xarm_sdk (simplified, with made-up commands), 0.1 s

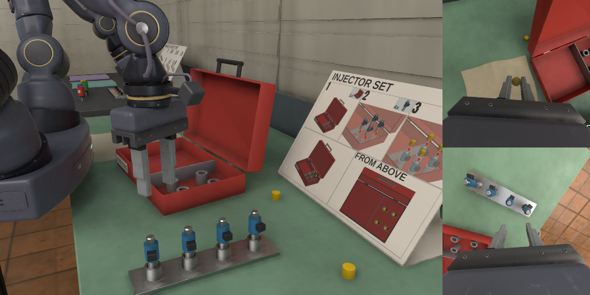R 346 -327 153, 1 -2 -100, -70 -71 1, 42. L 321 308 185, 50 -5 -87, -10 -100 0, 18. Base. Camera 364 -840 382, 15 93 -33, 99 -17 -1
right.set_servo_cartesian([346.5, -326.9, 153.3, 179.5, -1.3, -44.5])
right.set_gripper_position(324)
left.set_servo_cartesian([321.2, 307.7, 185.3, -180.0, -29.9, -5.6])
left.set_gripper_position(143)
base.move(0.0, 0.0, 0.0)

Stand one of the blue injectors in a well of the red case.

right.set_servo_cartesian([332.6, -358.8, 131.8, 179.7, -0.2, -56.1])
left.set_servo_cartesian([321.3, 307.8, 185.2, -179.9, -29.9, -5.6])
left.set_gripper_position(76)
base.move(-0.1, -0.1, 0.0)
